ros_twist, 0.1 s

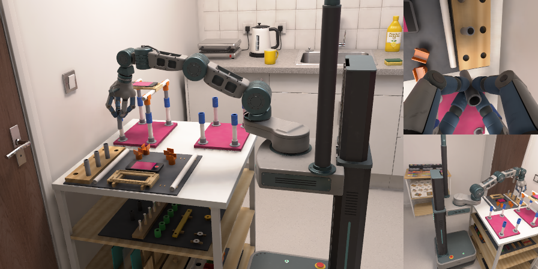R 796 -57 997, 29 -2 -96, 63 -75 21, 14, tips 0 -16 156, 16 0 156, 0 17 156, -16 0 157. Base. Camera -64 1465 1578, 28 -88 -38, -96 -28 -6

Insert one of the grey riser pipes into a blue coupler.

twist: {linear: {x: -0.220, y: -0.027, z: 0.066}, angular: {x: -0.01, y: 0.09, z: 0.00}}
gripper: {position: 0.000}
thumb: {thumb_x: 0.000, thumb_y: 0.000, thumb_z: 0.000}
index: {index_x: 0.000, index_y: 0.000, index_z: 0.000}
middle: {middle_x: 0.000, middle_y: 0.000, middle_z: 0.000}
ring: {ring_x: 0.000, ring_y: 0.000, ring_z: 0.000}
cmd_vel: {linear: {x: 0.000, y: 0.000}, angular: {z: 0.00}}
